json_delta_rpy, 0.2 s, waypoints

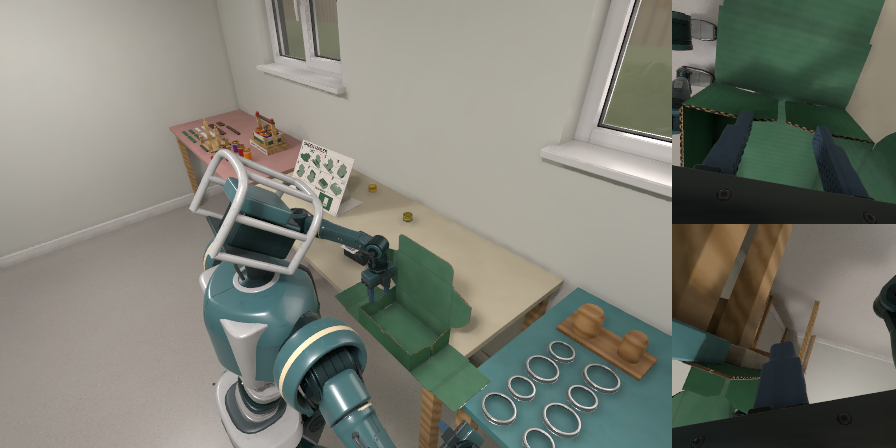R 342 -289 772, 31 79 -53, -88 2 -48, 0. L 459 120 886, 1 0 -100, 100 0 1, 56. Base. Camera -149 -639 1829, 43 71 -55, 82 -56 -8

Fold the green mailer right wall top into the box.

{"right": {"position": {"x": 23.4, "y": 6.4, "z": 0.0}, "rotation": {"roll": 0.0, "pitch": 0.0, "yaw": -3.0}}, "left": {"position": {"x": -0.7, "y": 1.4, "z": -9.3}, "rotation": {"roll": 0.2, "pitch": 0.7, "yaw": 0.0}, "grip": 0.52}}
